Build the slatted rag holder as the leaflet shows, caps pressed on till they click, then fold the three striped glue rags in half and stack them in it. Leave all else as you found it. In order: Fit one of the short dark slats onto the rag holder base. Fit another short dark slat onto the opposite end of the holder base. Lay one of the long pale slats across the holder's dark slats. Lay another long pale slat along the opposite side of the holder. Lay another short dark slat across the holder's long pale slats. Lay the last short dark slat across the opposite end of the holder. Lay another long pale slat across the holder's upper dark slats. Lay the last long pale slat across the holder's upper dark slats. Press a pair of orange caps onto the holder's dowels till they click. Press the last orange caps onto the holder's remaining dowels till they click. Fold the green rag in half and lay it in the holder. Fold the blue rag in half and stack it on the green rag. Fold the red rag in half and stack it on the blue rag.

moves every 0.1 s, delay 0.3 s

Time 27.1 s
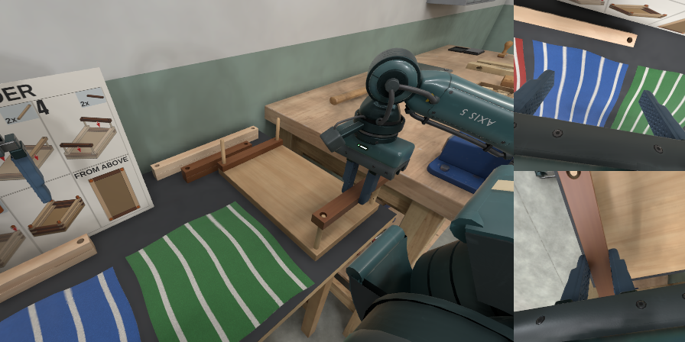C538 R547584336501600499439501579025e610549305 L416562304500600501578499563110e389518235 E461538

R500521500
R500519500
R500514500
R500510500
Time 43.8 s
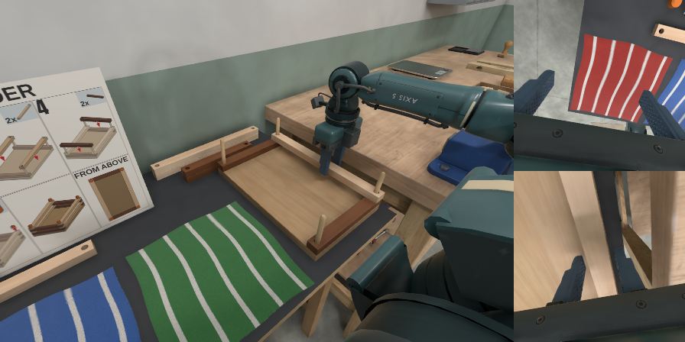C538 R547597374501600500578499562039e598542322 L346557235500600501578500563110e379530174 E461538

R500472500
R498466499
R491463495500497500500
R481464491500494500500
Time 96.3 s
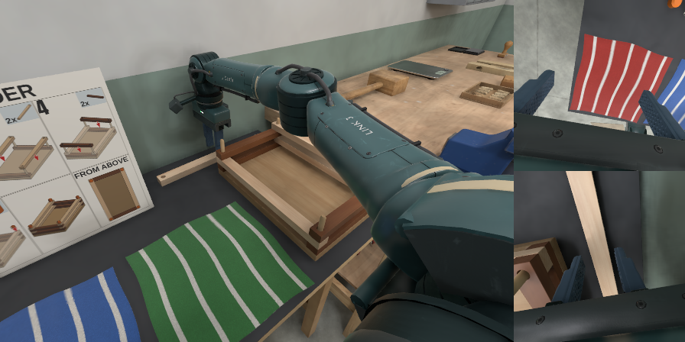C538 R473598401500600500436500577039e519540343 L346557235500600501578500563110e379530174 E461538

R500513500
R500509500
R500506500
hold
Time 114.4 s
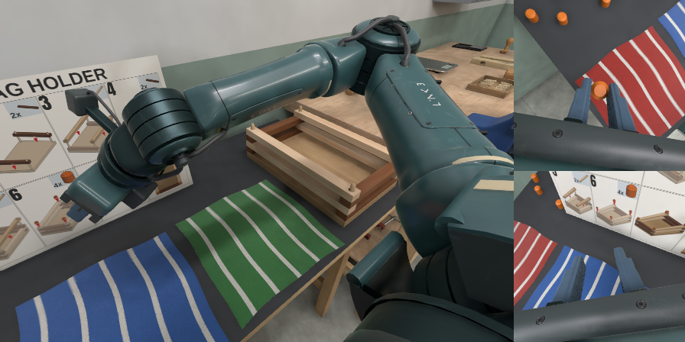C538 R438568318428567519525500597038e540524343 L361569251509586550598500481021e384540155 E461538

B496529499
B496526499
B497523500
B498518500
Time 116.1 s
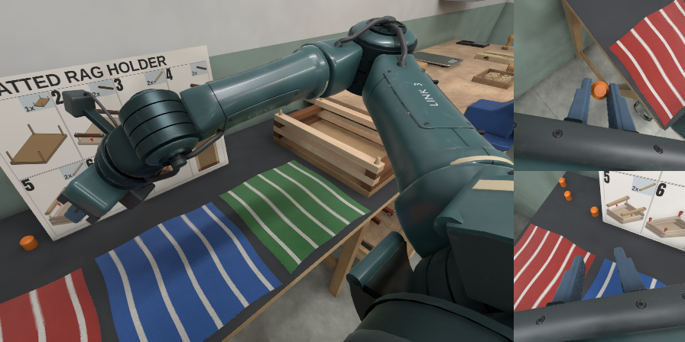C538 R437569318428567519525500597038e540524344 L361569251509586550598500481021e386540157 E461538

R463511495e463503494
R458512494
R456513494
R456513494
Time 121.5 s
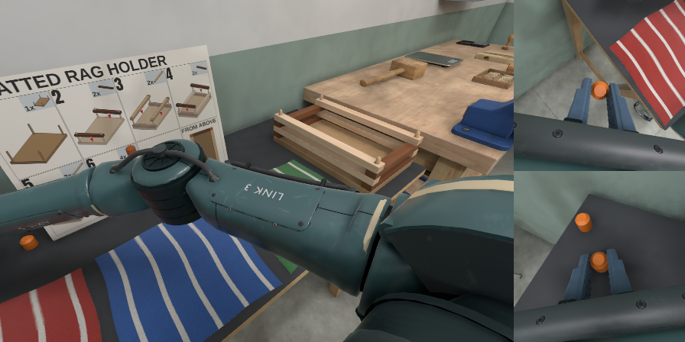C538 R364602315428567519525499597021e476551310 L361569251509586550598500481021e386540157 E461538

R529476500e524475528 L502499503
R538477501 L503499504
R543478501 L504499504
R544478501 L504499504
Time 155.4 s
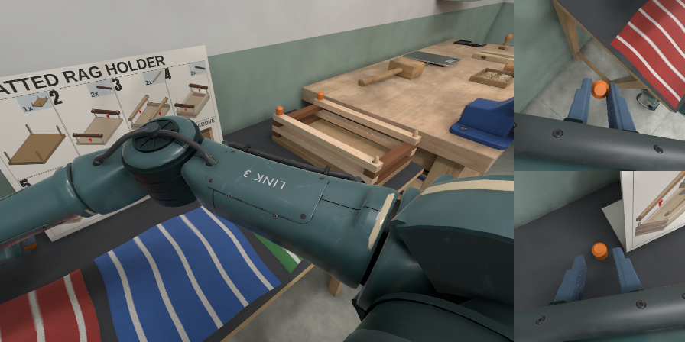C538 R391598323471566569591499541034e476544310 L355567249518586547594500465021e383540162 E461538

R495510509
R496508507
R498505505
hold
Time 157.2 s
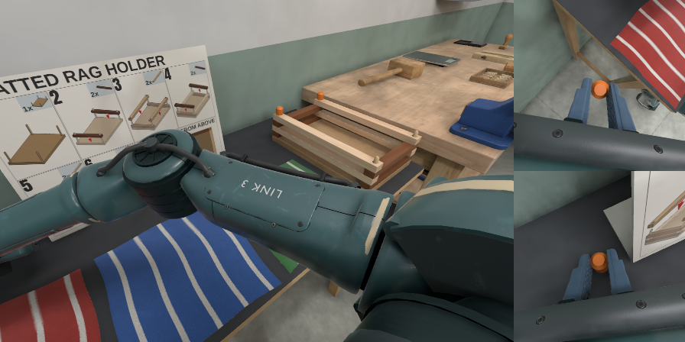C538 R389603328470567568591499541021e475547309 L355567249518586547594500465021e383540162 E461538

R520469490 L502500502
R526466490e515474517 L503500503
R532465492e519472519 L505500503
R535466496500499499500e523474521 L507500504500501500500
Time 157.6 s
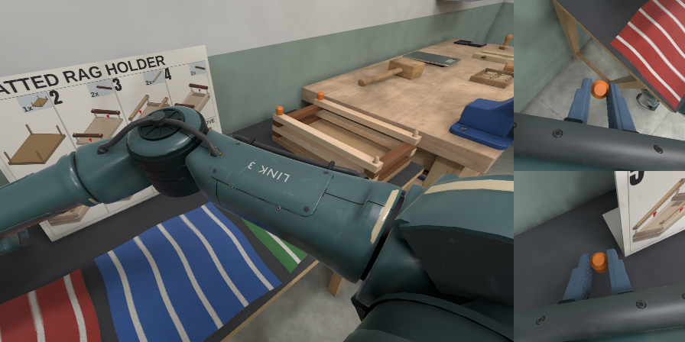C538 R392592323469566568591500541021e477540312 L355567250518586547594500465021e383540162 E461538

R539471504500497499500 L510499507500502500500
R541479512500495500500 L514499509500503500500
R541486520500493500500 L517499510500504500500
R541491524500492499500 L518500511500504500500
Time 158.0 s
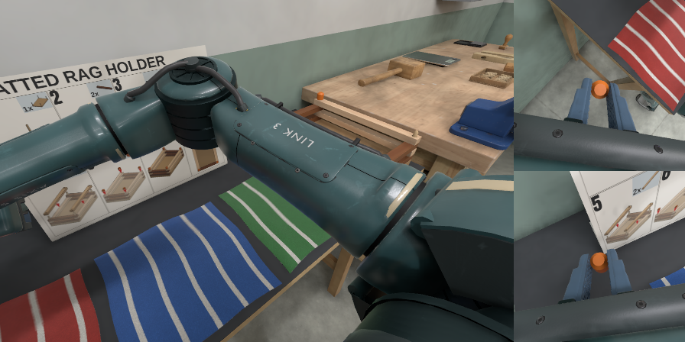C538 R406577320468566568591500542021e486529321 L357567251518586547593500464021e383540162 E461538

R541494526500492499500 L519500511500504500500
R541496527499492500500 L519499511500504500500
R541496527499491500500e562499519 L519498512501505500500e498496506
R541495527500491500500e565499514 L520499512501505500500e499495507
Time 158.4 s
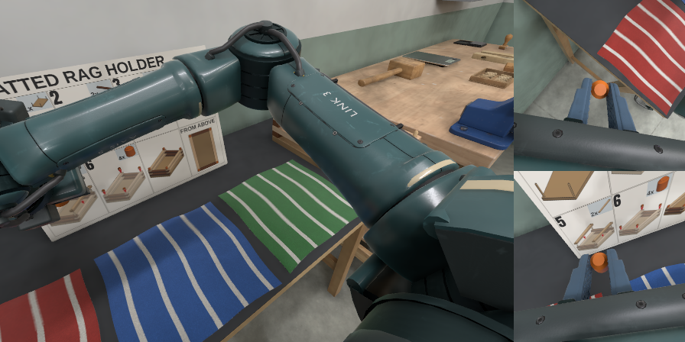C538 R424569327461566564586500552021e505524335 L364566255520586546591500459021e382540164 E461538

R540495526500491500500e565504508 L519499511500504500500
R540495526500491499500e565507502 L519499511500504499500
R541495526500492499500e567511497 L519499512500505500500
R541495526500492500500e565512490 L519499512500504500500
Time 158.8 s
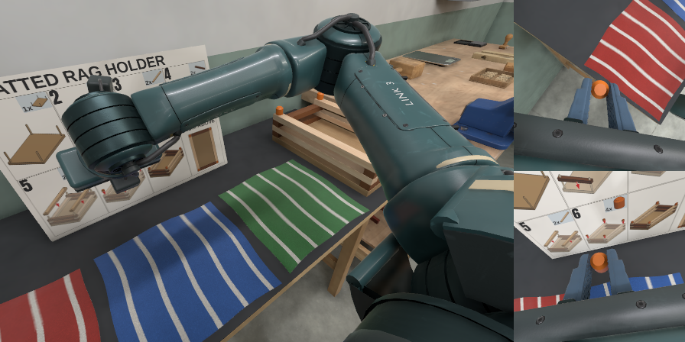C538 R443567338453567558578500563021e532523343 L373566261523586545588501453021e381538166 E461538

R542495524500491500500 L520499511500504500500
R543495522500491500500 L521499511500504500500
R544496520500492500500 L522499511500503500500
R546497518500492500500 L522500511500503500500
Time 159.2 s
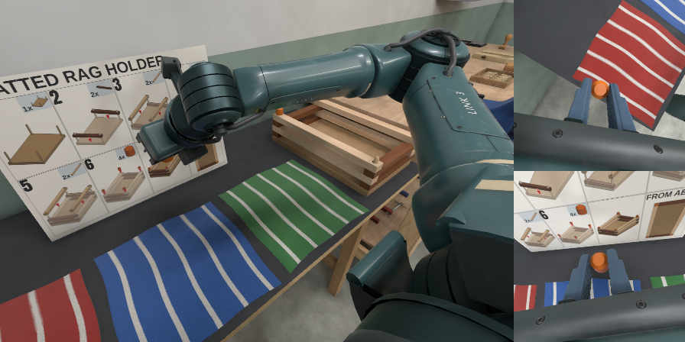C538 R461565349446567551569500573021e562528342 L381566266526586543585500448021e379538170 E461538

R547498514500492500500 L523500511
R549499511500492500500 L524500511500501500500
R548499508500493500500 L525499511
R548500506501493500500 L525499511500501499500
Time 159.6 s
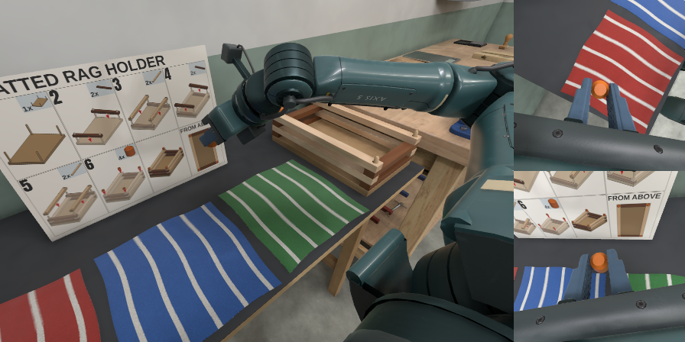C538 R481564358440567543558500581021e588536331 L391565271528586542582501443021e378537175 E461538

R548501504501492499500e525521463 L524500510e498494512
R548501503500493499500 L524500510
R544500503500493500500 L523500509
R540500503500494499500 L521500508
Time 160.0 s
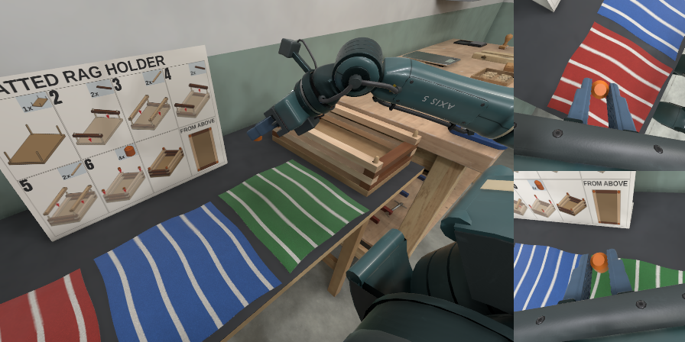C538 R503563361435567536549500587021e605545313 L402565276529586541581500442021e376536181 E461538

R532500502500495499500 L517500506
R524500501500496500500 L512499505
R516501501 L508499504
R510501501500499499500 L505500502
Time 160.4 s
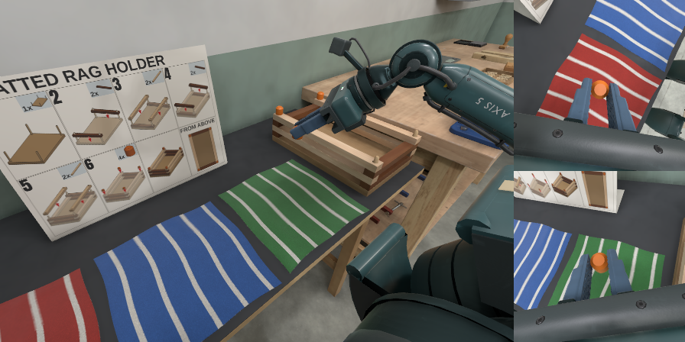C538 R522564362432567529540500592021e612552300 L412565280530586541581500442021e376534187 E461538

hold
hold
R500500500
hold
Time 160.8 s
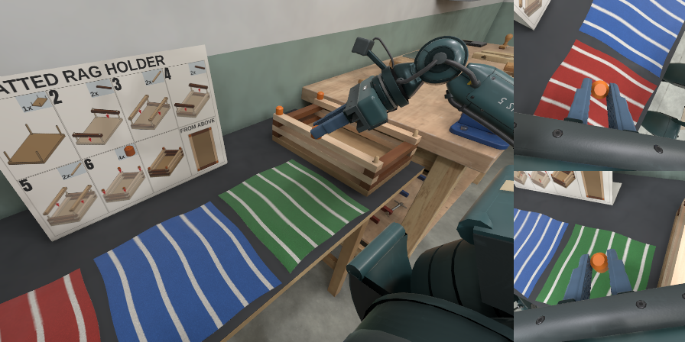C538 R530564363431567526536500593021e613554295 L416565281530586541581500442021e375533189 E461538

hold
B500498500
B499494500
B498490500
B497486500
B496482500
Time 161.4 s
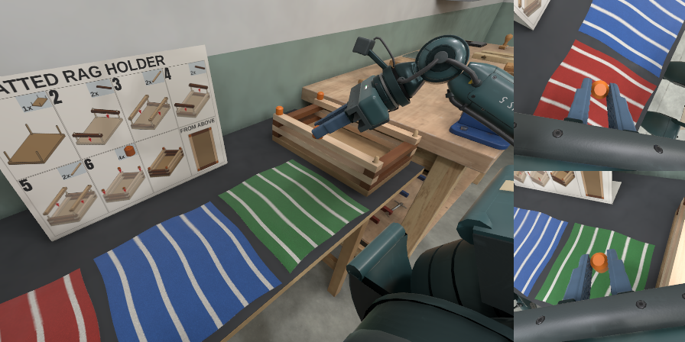C538 R531564363431568526536500593021e613554296 L417565281530586541581500442021e376533190 E461538

B496479500
B495475500
B494472501
B494470501
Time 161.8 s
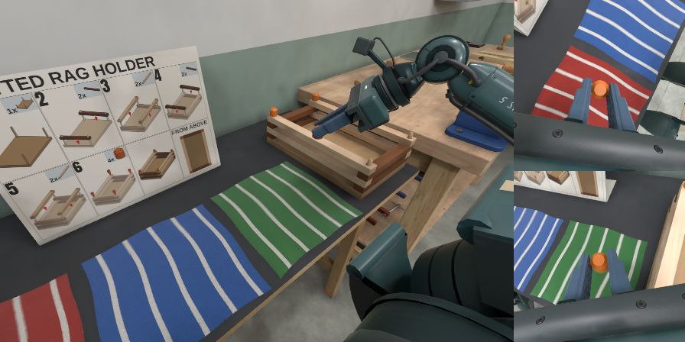C538 R531564363431568526536500593021e613554296 L416565281530586541581500442021e376533189 E461538

B494468500
B493466500
B493464500
B493463500
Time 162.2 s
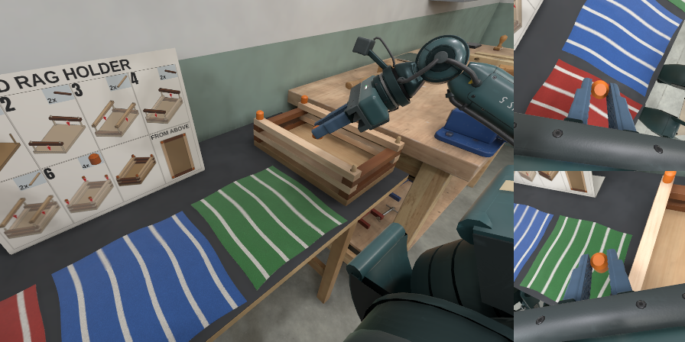C538 R531564363431567526536500593021e613554296 L416565281530586541581500442021e375533189 E461538

B493463500
B492463501
B492464501
B493464500
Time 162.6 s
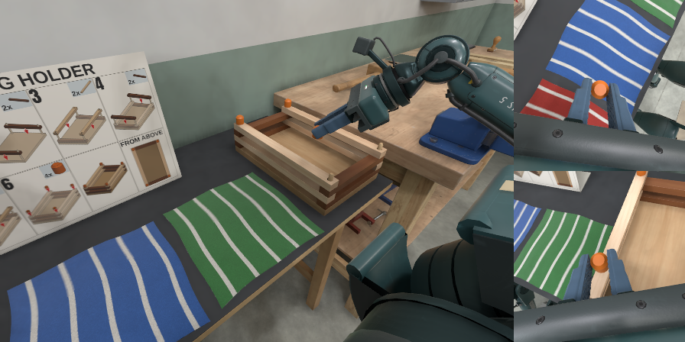C538 R531564363431567526536500593021e613554295 L416565281530586541581500442021e375533189 E461538

B493465500
B494467500
B494469501
B494471501
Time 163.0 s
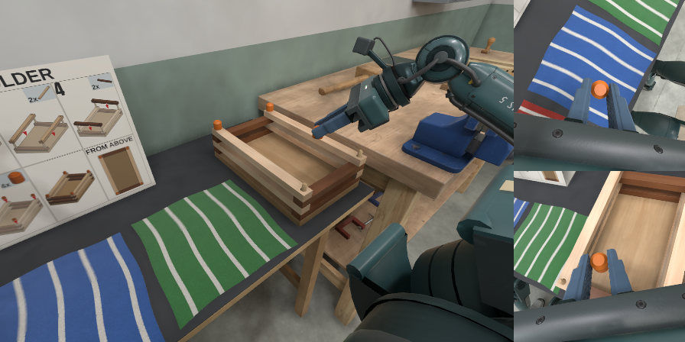C538 R531564363431567526536500593021e613554296 L416565281530586541581500442021e375533190 E461538

B495474500
B495477500
B496481500
B497485500
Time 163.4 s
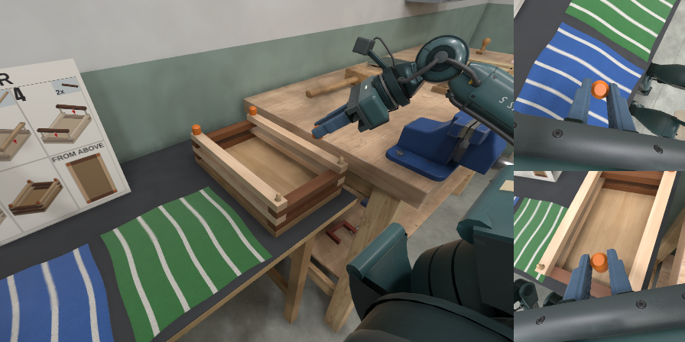C538 R531564363431567526536500593021e613554295 L416565281530586541581500442021e375533189 E461538

B498489500
B499493500
B499496500
hold
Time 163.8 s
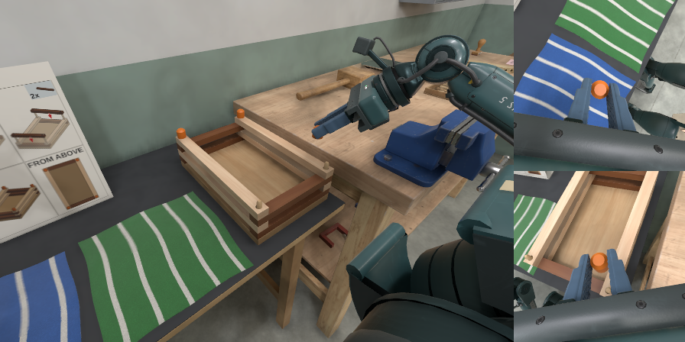C538 R531564363431567526536500593021e613554295 L416565281530586541581500442021e375533189 E461538

hold
hold
hold
R501502499
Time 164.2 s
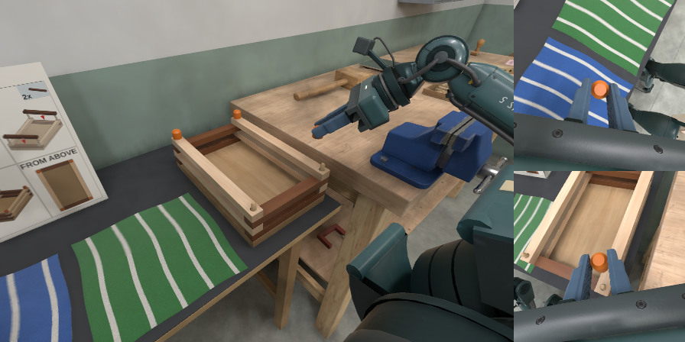C538 R531564363431567526536500593021e613554295 L416565281530586541581500442021e375533189 E461538

R502504498
R504507496
R506511494
R508515492
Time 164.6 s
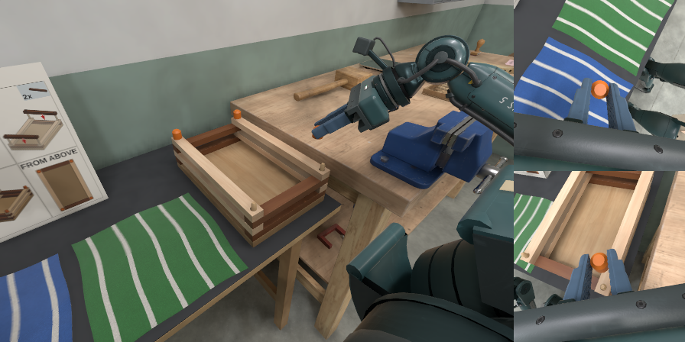C538 R531564362431567526536500593021e613554295 L416565281530586541581500442021e375533189 E461538

R508517492
R506517495
R503515497
R501511499
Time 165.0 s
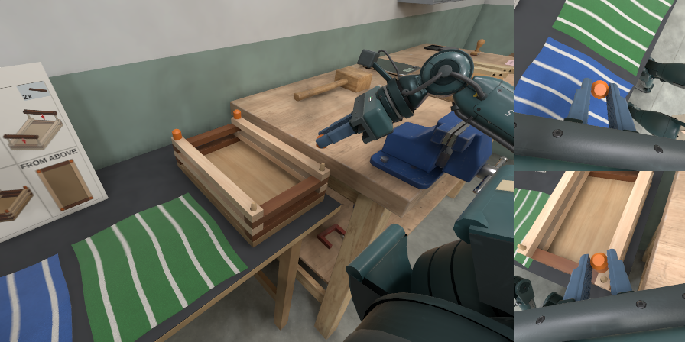C538 R533569360431567526536500593021e615556290 L416565281530586541581500442021e375533189 E461538

R500506500
R500503500e499505500
Re499504500
hold
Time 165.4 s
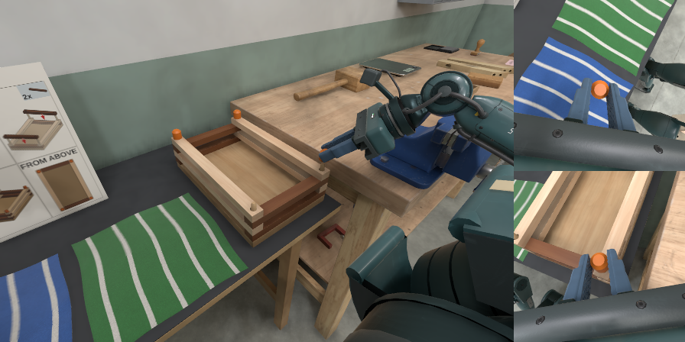C538 R535575358431567526536500593021e616557286 L416565281530586541581500442021e375533189 E461538

hold
R500501500
R500503500
R500505501
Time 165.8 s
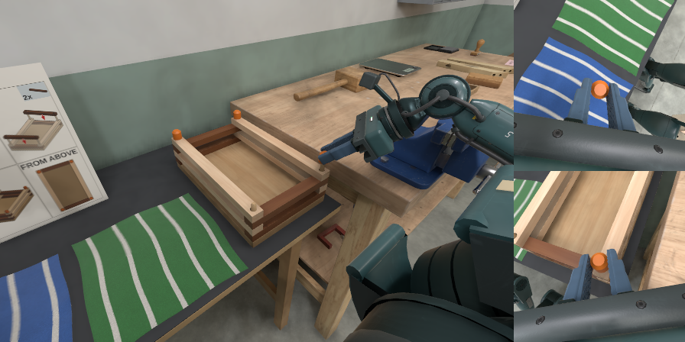C538 R535576358431567526536500593021e615558286 L416565281530586541581500442021e375533189 E461538

R501505501
R500505500
R500505499
R500505500
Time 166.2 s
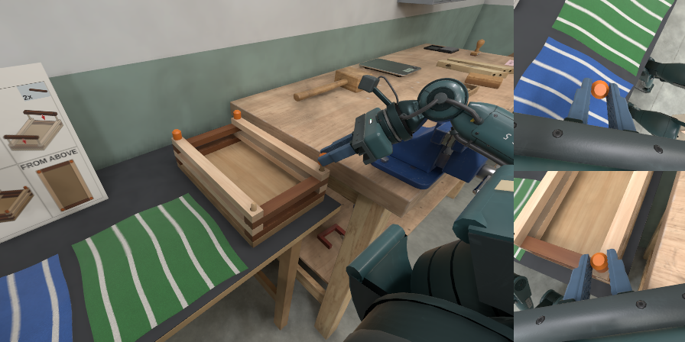C538 R535578358431567526535500593021e615558286 L416565281530586541581500442021e375533189 E461538

R500505500
R500505500
R500505500
R500505500
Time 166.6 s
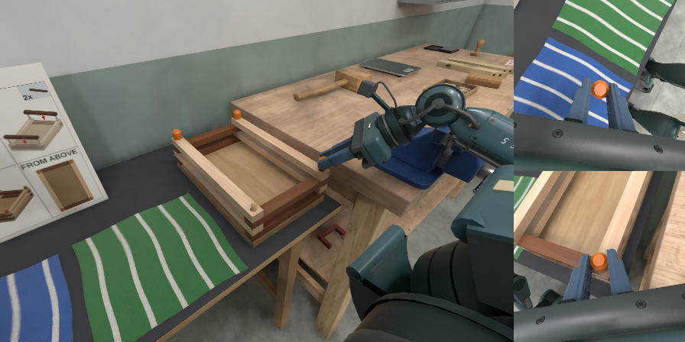C538 R535580358431567526535500593021e616558285 L416565281530586541581500442021e375533189 E461538

R500505500
R500507500499500499500
R500508500
R501508501
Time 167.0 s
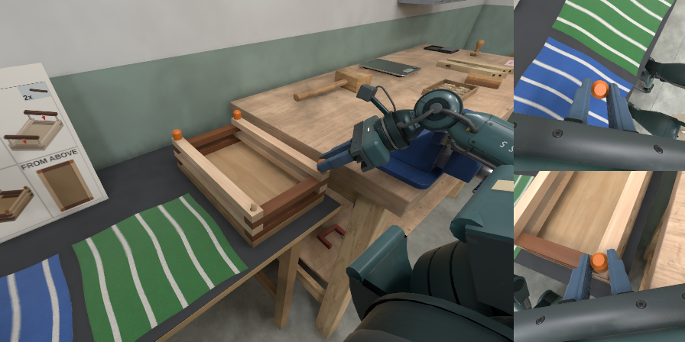C538 R535581358431567527536500593021e616558285 L416565281530586541581500442021e375533190 E461538

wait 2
R501505500
R500502500
R500499500
R500497500
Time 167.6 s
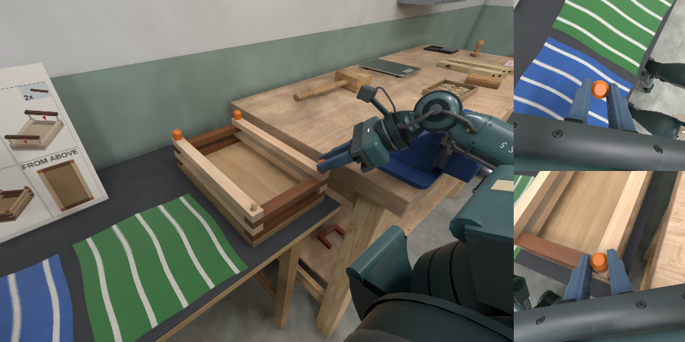C538 R535581359430567527535500594021e616558285 L417565281530586541581500442021e376533190 E461538

hold
hold
R501498500
R501499500500500500517
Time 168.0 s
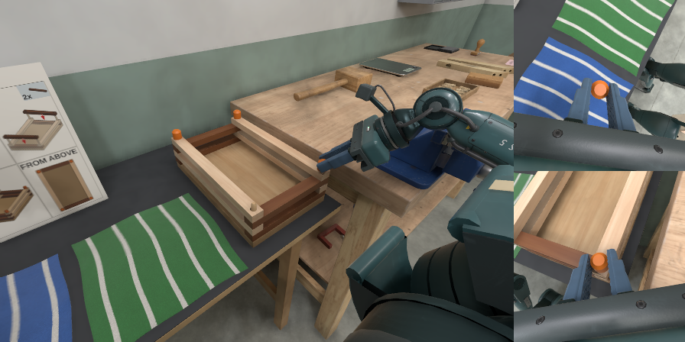C538 R535581358431568526535500594021e616557285 L416565281530586541581500442021e375533189 E461538

R501500500
R500501500500500500500
hold
hold
hold
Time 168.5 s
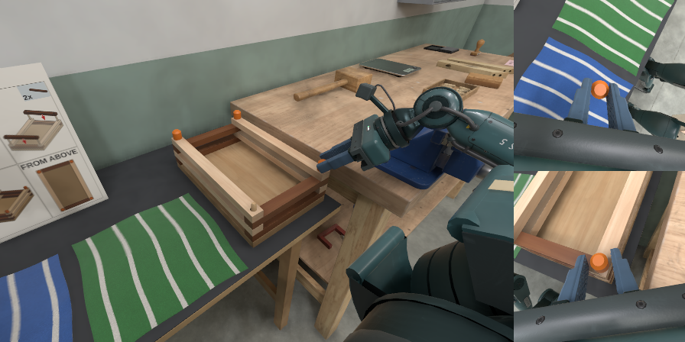C538 R535581358431568526535500594034e616557285 L416565281530586541581500442021e375533189 E461538

hold
R500497500 L502500501
R501492499e499503501 L506500503
R501486499e499503502 L512500507
R501481500 L516500510
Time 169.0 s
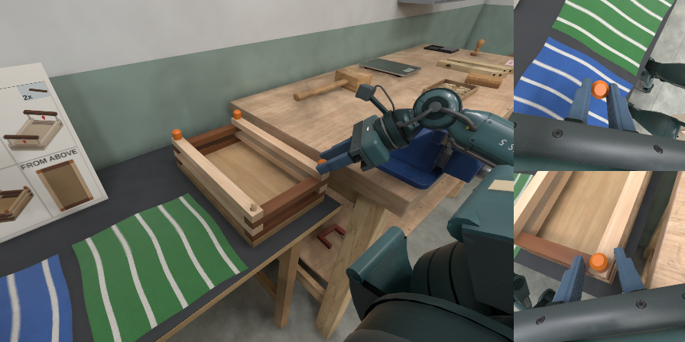C538 R535581358431568526535500593038e616557285 L417565281530586541581500442021e375533189 E461538

R501483500 L521500513
R501487500 L527500515
R500492501 L533501519
R499495501 L537502522
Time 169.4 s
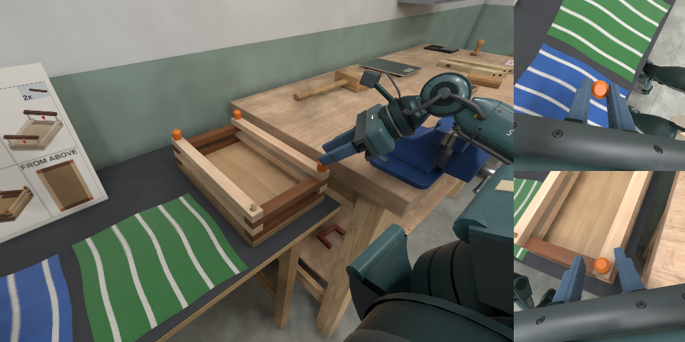C538 R535574358431568526536500593038e615558286 L422565285530586541581500442021e375532194 E461538

R499496501 L541501525e509488543
R499497501 L543501525e513488545
R499496501 L543501525e517488545
R499496501 L542501525
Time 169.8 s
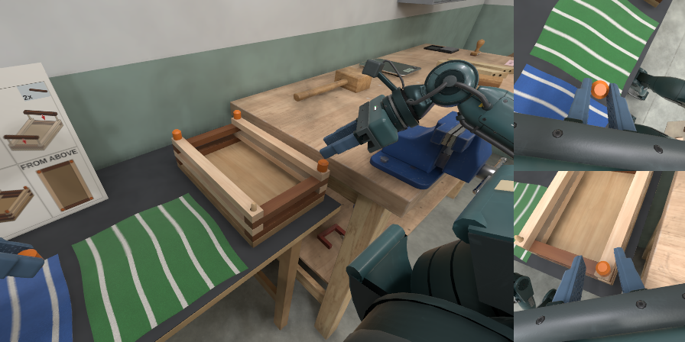C538 R535571358431568526536500593038e615557287 L438566294530586541581499442021e377530209 E461538

R499496501 L543501526
R499496502 L543502525
R499496502 L543502525
R499496501 L542501525e531493536
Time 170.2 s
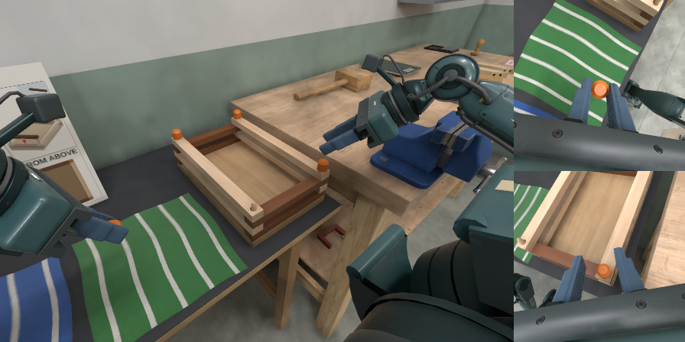C538 R535569359431568526536500593038e615556289 L457566305530586541581499442021e384524229 E461538

R499496501 L542501525e533493533
R499496501 L542501525501501499500e535496531
R500496501 L540501524
R500496500 L537501522
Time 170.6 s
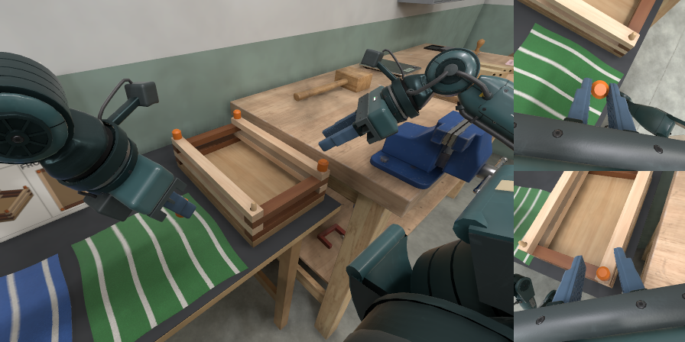C538 R534567359431568526536500593038e615556290 L476567316530586540581499442021e397522247 E461538

R499497500 L532503519
R498498501 L525507515
R498498501 L514512509
R498498501 L507516504
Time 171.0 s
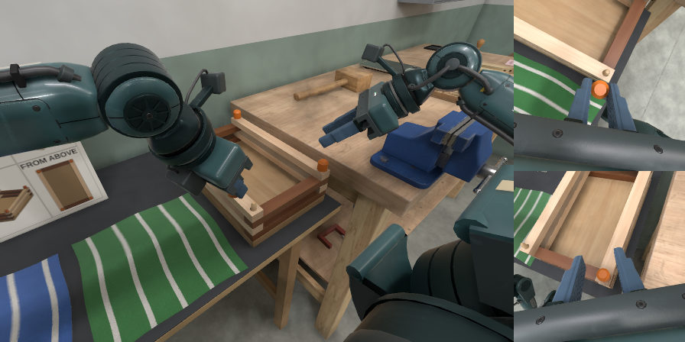C538 R534566360431568526536500593038e615555291 L494568326531586540581499441021e413521260 E461538

L502514501
R499499501 L500510500
hold
R500500500
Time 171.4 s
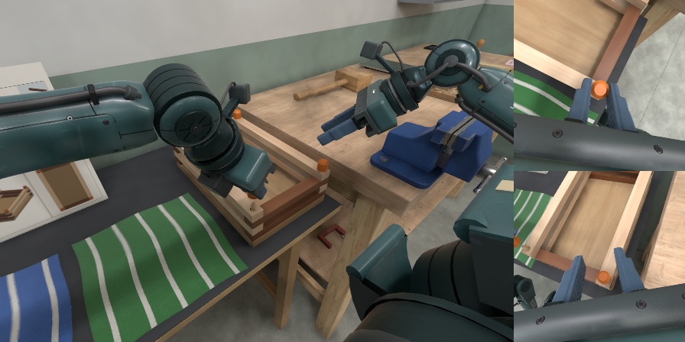C538 R533565360431568526536500593038e614555292 L500573330531586541581499441021e420524265 E461538

hold
hold
L499502500
L499504500501499500500
L500505500
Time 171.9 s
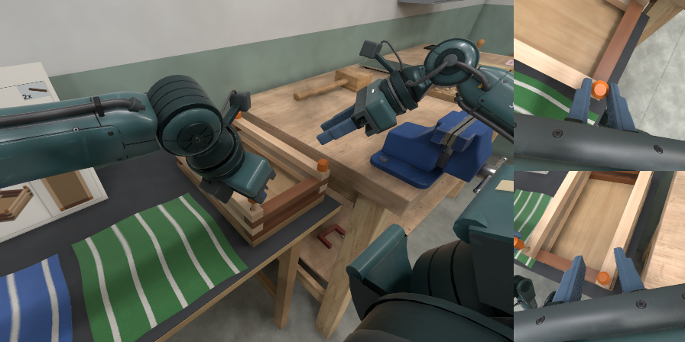C538 R533565360431568526536500593038e614554292 L500575330531586541581499441021e420525265 E461538

L500505500
L500506500
L500506500
L500505500e501498500
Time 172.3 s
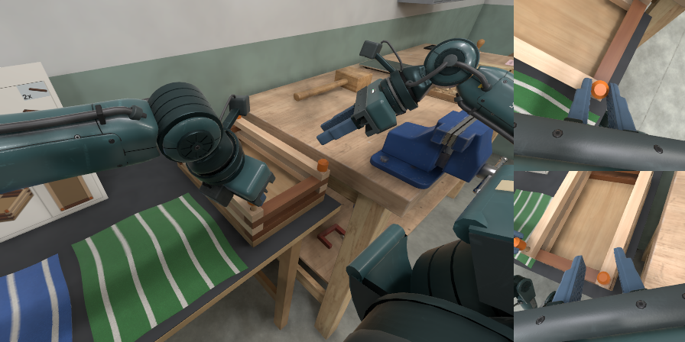C538 R533565360431568526536500593038e614554292 L499577330531585542581499442021e420526265 E461538

L500505500
L500505500
L500506500
L500506500
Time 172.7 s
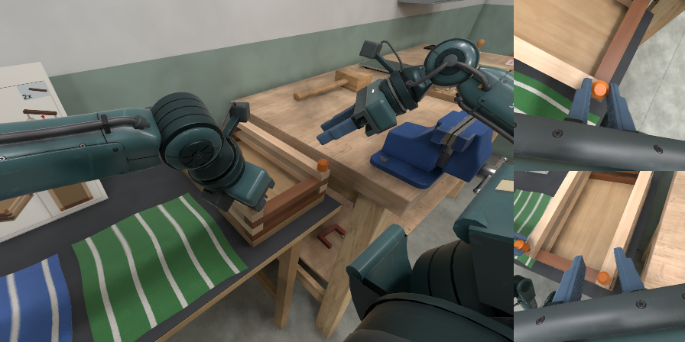C538 R533565360431568526536500593038e614554292 L499579330531585542581499442021e420526266 E461538

L500506500
L500508500
L499509500
hold
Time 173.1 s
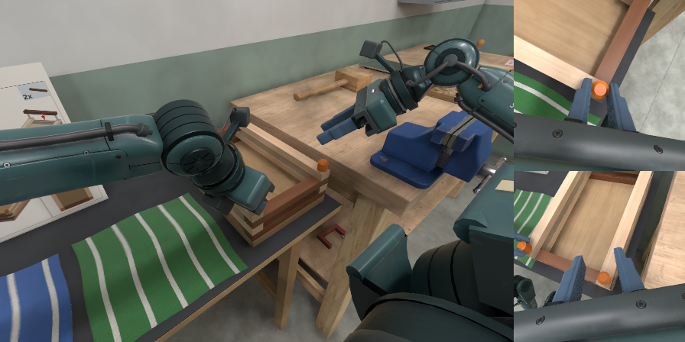C538 R533565361431568526536500593038e614555292 L499581330531585542581500442021e420527266 E461538

hold
L500506500
L500503500
L500500500
L500497500
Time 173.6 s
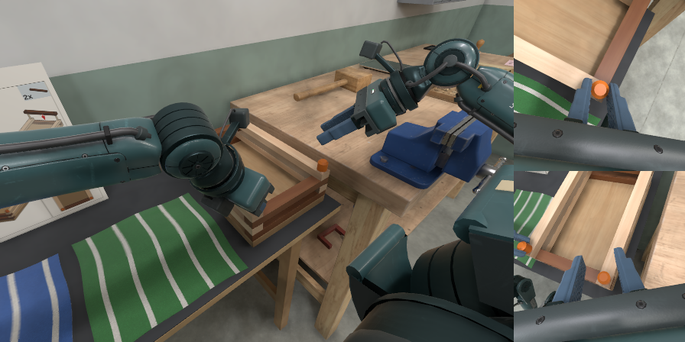C538 R533565361431568526536500593038e614555293 L499581330532585543581500442021e419527266 E461538

hold
hold
L500498500
L499500500500500500519
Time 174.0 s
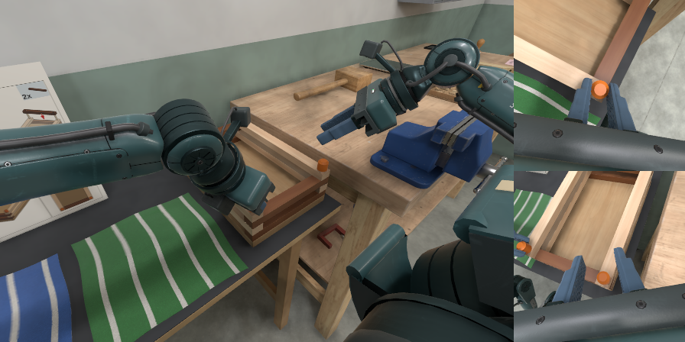C538 R533565360431568526536500593038e614554292 L499581330531586542581499442021e420527266 E461538

hold
hold
L500501500
hold
hold
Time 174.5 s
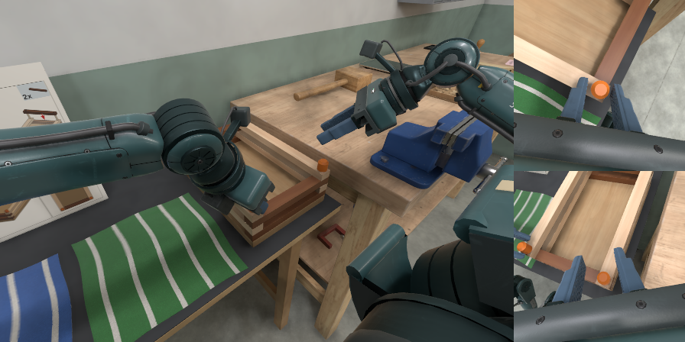C538 R533564360431568526536500593038e614554292 L499581330531586542581500442035e420527266 E461538

R500500500500500500503 L500497499
L499493498
R499499499 L497486497
R498499498 L494481495
R493499494499500498500 L487481493499503501500
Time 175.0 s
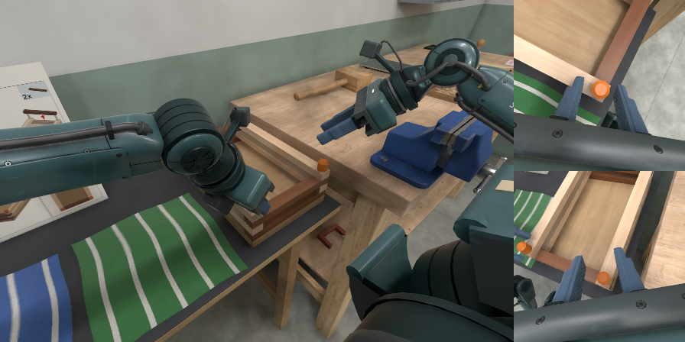C538 R533565360431568526536500593039e614554292 L499580330531586542581499442040e420527266 E461538

R486500489498500495500 L478484491498506502500
R478500483497499492500 L467490489497509502500e475499485
R472500479496499490500 L458497489496512503500e471504482
R468501476496499489500 L453500488495513504500e472506481
